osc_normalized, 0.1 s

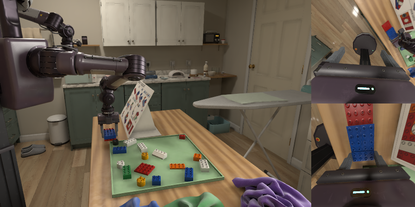R 358 -208 29, 0 0 -100, 72 -70 0, 62. L 370 66 370, 0 0 -100, 0 -100 0, 110. Base. Camera -440 -956 497, 84 48 -27, 49 -87 -1

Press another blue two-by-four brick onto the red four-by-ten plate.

[0.000, -0.003, -0.018, 0.000, 0.000, 0.000, 0.03, -0.003, 0.000, 0.001, 0.000, 0.000, 0.000, -1.00, 0.000, 0.000, 0.000]
